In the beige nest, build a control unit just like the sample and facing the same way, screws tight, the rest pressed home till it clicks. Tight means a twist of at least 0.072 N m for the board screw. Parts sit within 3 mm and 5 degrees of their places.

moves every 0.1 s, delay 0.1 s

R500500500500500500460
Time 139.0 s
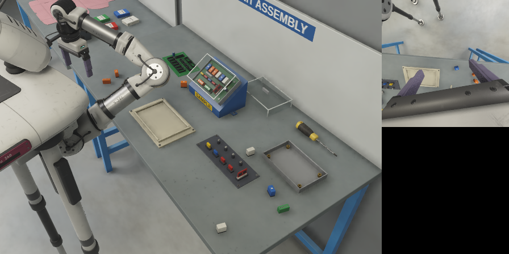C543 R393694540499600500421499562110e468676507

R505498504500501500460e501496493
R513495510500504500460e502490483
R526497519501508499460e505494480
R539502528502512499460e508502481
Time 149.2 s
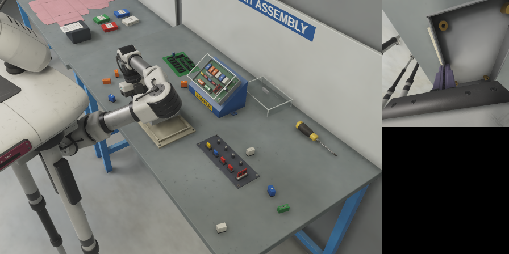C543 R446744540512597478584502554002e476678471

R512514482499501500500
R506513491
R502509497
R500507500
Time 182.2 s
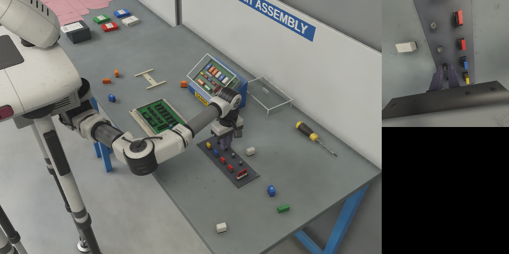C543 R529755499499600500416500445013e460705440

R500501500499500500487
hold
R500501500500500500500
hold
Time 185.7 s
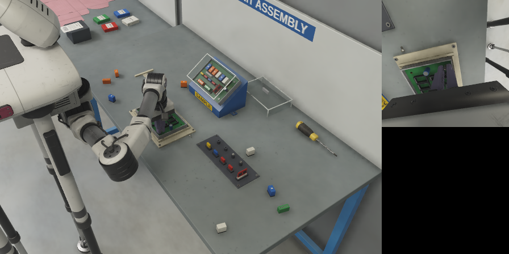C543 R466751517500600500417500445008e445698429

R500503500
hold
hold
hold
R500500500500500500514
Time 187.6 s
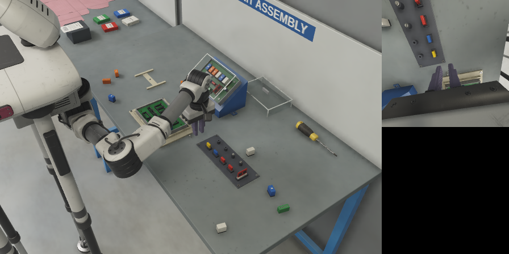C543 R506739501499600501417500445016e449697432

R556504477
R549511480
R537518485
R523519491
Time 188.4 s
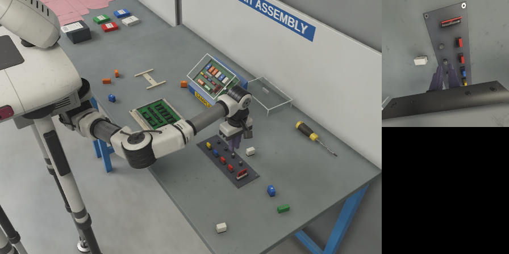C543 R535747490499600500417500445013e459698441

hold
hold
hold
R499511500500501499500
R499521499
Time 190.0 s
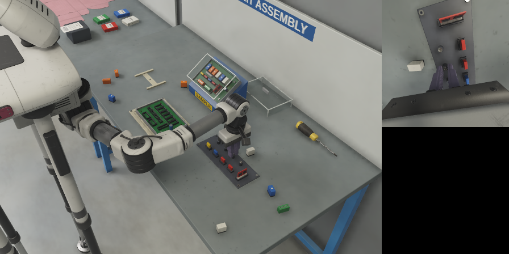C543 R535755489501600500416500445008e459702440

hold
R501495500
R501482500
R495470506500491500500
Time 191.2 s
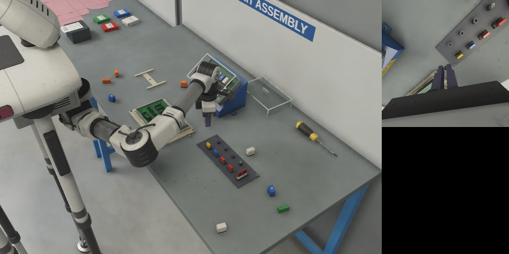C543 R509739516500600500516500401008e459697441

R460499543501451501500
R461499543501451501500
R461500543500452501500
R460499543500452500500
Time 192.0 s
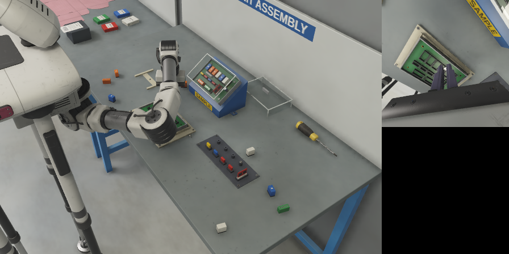C543 R475738552500600500600500505008e472692461

R471517532501461500500
R480518522501472501500
R490514511500485501500
R497508503500494500500
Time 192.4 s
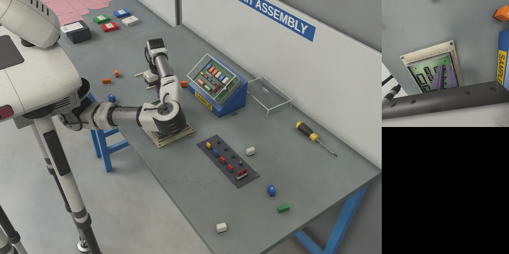C543 R463745564500600500585500553008e480697475

R500504500
hold
hold
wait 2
R500506499
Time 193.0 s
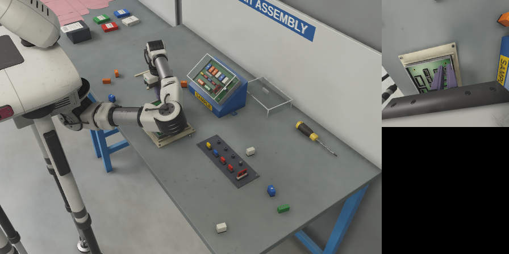C543 R463746565500600500583500555008e480698476

R499511499
R499510499
R500507500
R500506500
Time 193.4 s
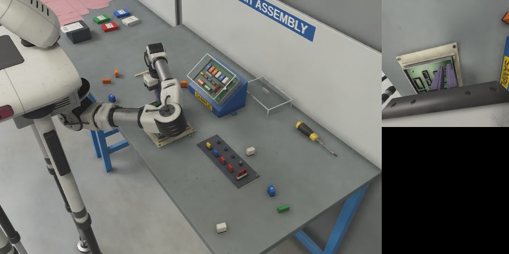C543 R463750564500600500583500555008e480700476

R500506500
R500505500
R500503500
hold
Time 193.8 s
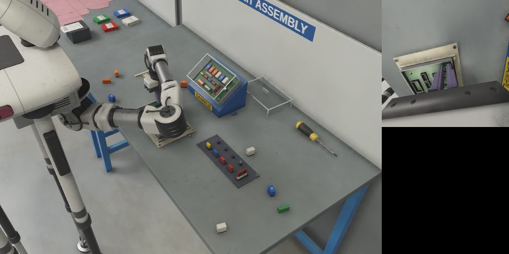C543 R463752564500600500583500555008e480701475

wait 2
R501502501
R500502501
hold
R499500500
hold
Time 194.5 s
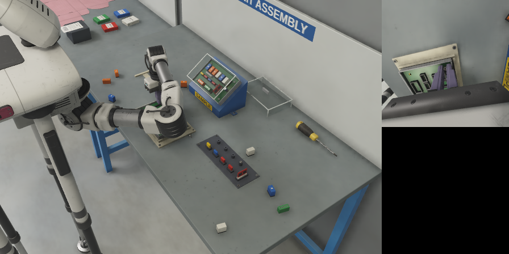C543 R463752564500600500583500555008e481701476

R499500499
hold
R499499499
R500499499
hold
R501500500
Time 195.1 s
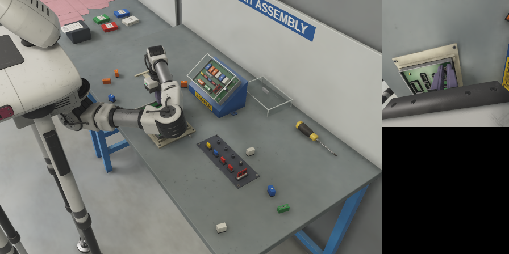C543 R463752564500600500583500555008e480701475

R500501500
R499501500
R499501500
hold
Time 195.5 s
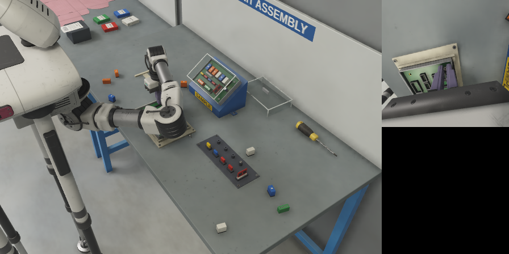C543 R463752564500600500583500555008e480701475

hold
hold
R499500500500500501515
R499500500500500501503
R498495500
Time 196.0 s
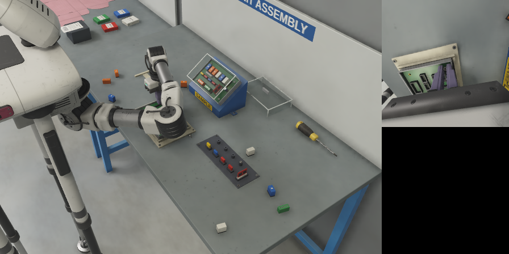C543 R463753564500600500583500555008e480701475

R499487500
R500485500
R500489500
R500494500
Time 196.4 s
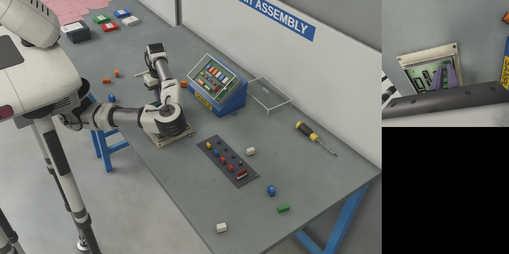C543 R463749564499600500583501555011e480699476

hold
hold
hold
B496499500
B485494500
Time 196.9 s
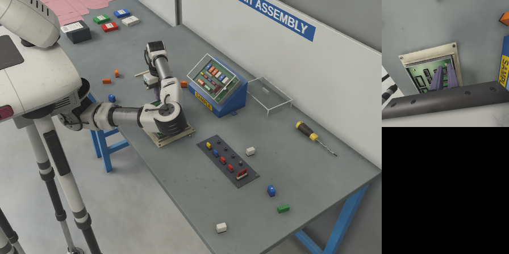C543 R463747564499600500583501555011e480698476

B470488500
B458483500
B454482500
B457483500
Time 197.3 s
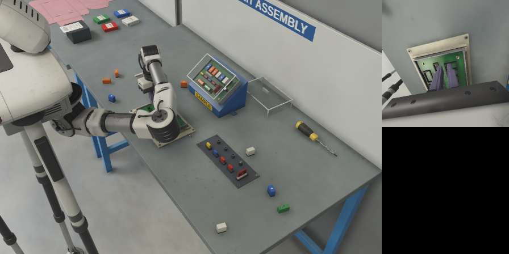C543 R456747554499600500583501555011e473698466

B467487500
B483493500
R501501501
hold
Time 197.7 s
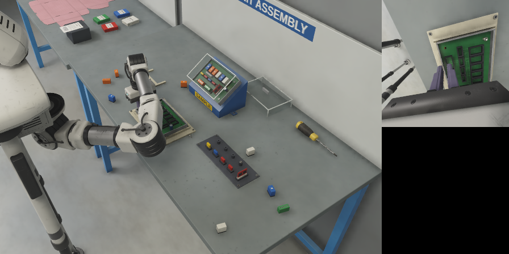C543 R447747541500600500583500555011e464698453

hold
hold
hold
hold
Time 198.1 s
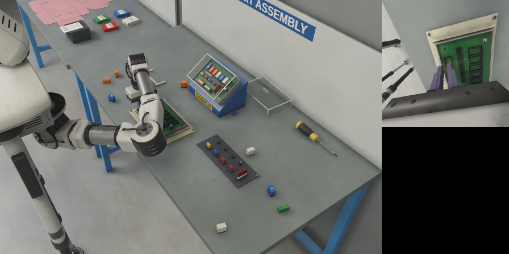C543 R448747542499600500583501555011e465698453

R508495494500500500505
R518490487
R533490478
R546494470
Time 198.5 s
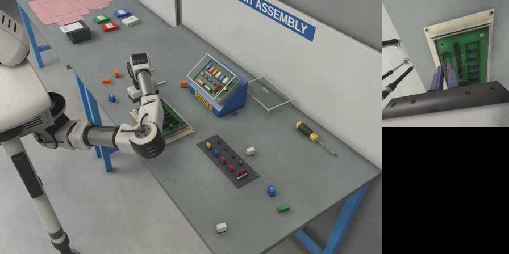C543 R451745539499600500583500555011e464698450

R552496465500500500505e485501468
R553496464500500500497e483490472
R554496464e485490478
R554496463499500499500
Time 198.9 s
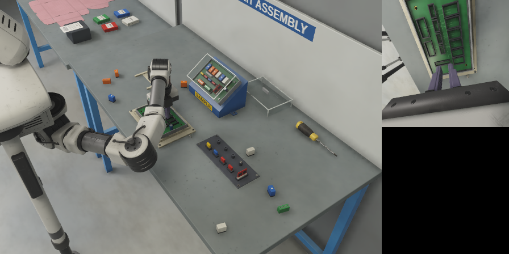C543 R473743526499600501583501555016e458698437

R554497463
R554497464
R554496464
R554496464
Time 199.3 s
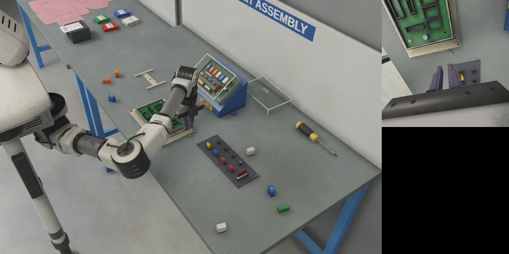C543 R496741510499600500583501555013e454698431

R554497464
R554497464
R555499464
R553503465
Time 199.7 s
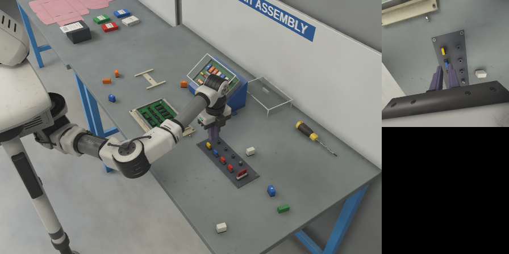C543 R520739494499600500583501555013e455698433

R546511470
R536518477
R521517488
R509512497
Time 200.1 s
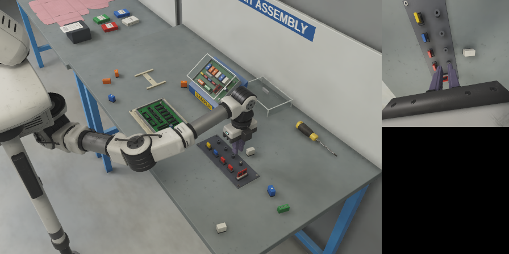C543 R539743481499600500583501555013e460700440

R502506500
R500503501
hold
hold
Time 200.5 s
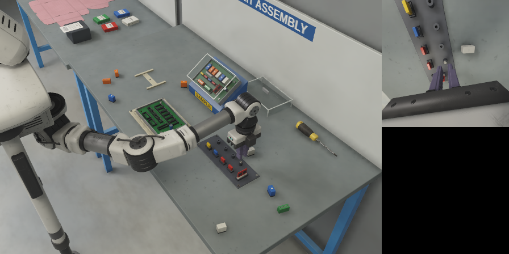C543 R541747480500600500583500555013e460702441

hold
hold
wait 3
R500512501
R500522501
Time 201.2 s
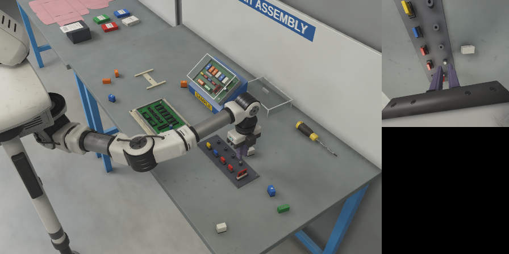C543 R541747480500600500583500555013e460702441

R500520501
R500510500
R499505500
R500504500
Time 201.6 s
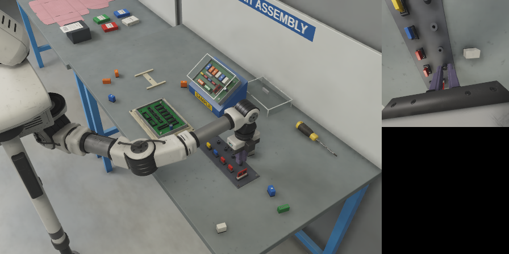C543 R541754480500600500583500555013e460705440

hold
hold
R500501500500500500487
hold
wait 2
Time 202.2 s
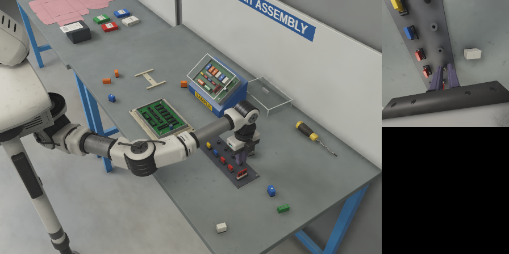C543 R541755480500600500583500555013e460706440

hold
hold
R500499500
R500488500
R498475502
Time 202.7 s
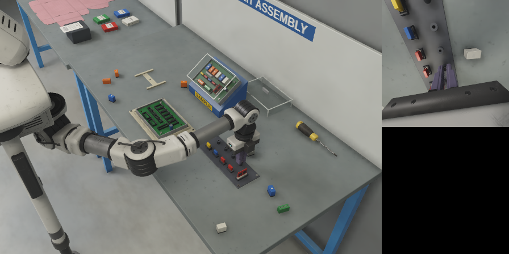C543 R541754480500600500583500555008e460706440

R486466511
R471466521
R458476530
R450487537
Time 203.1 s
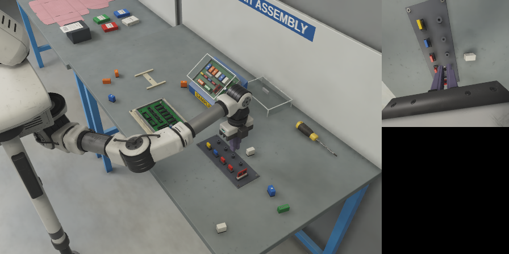C543 R533741486501600500583500555008e459699438

R446496541e493499489
R445498541e495497493
R445499541e495484498
R445499541e496481501
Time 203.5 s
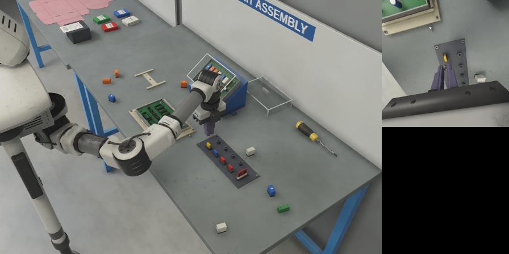C543 R510739503501600500583500555008e455697433

R445500541
R445500541
R445499541
R445499541
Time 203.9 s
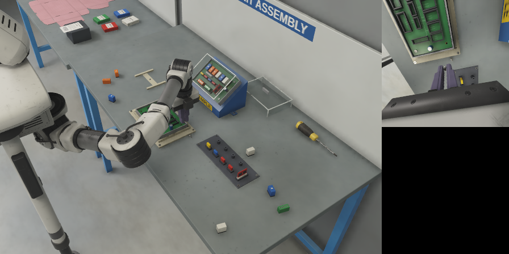C543 R486738520500600499583500555008e455690435

R445500541
R445500541e514498530
R445501541e515499535
R447505539
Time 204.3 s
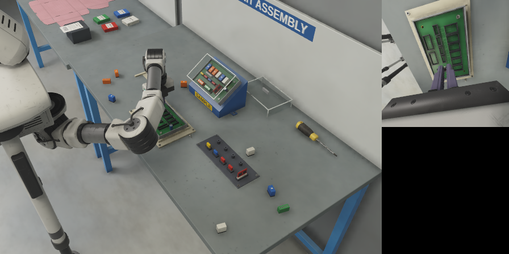C543 R463738538500600499583500555008e459687446

R454512534
R463519527
R478518516
R491513507
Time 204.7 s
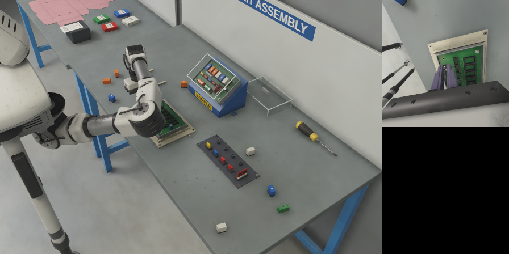C543 R444744551500600499583501555008e464686461

R498507502
hold
hold
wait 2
R501505500
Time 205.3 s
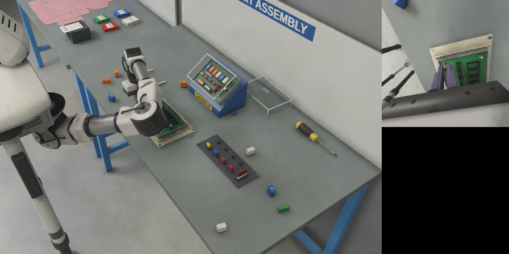C543 R443746552500600500583501555008e465687464

R501510500
R500510500
R500507500
R500506500
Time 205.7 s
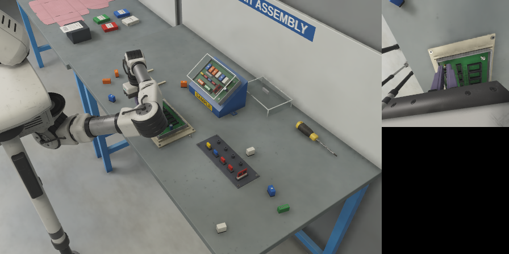C543 R444750552499600499583501555008e465689464

R500506500
R500504500
R500502500
R500501500
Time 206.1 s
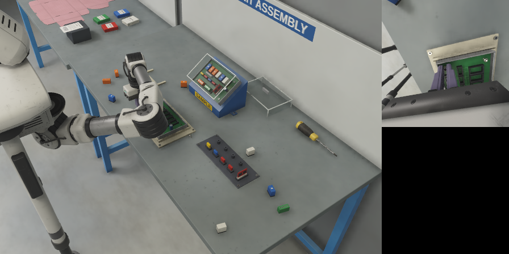C543 R444752552500600500583501555008e465690464

hold
hold
R500500500500500500514
R500500500500500500503
R500498500
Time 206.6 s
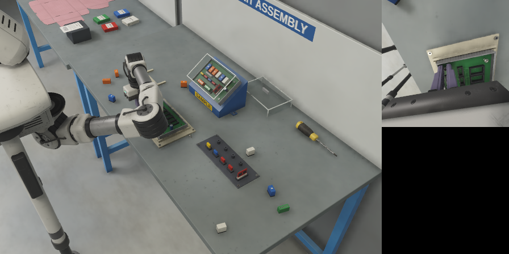C543 R444752552500600500583501555008e466690464

R500489500
R497476498500500500500
R499461499
R501453500
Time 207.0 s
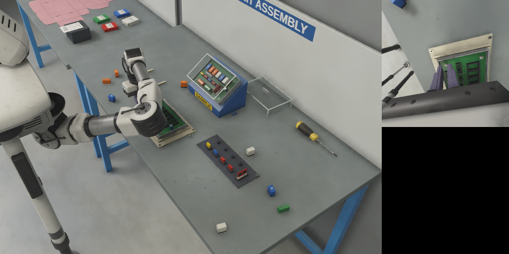C543 R444745552500600500584500555011e465687464

R501453500
R500459500
R500473500
R500487500
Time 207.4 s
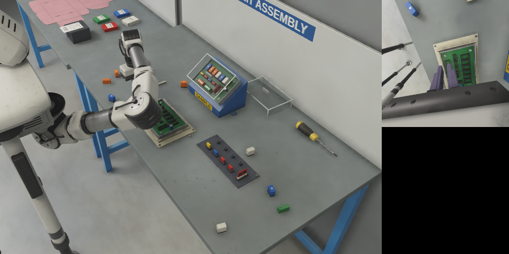C543 R444726552500600500584500555011e462679463

R500495501
hold
hold
hold
B503499500
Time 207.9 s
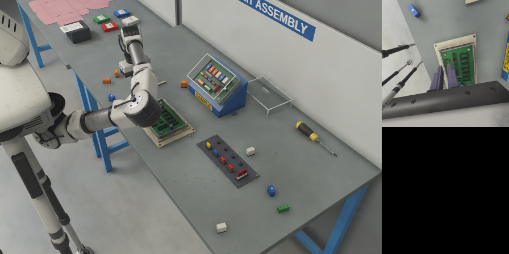C543 R444724552500600500584500555011e461678464

B511495500
R501501500 B522489500
B533483500
B543479500
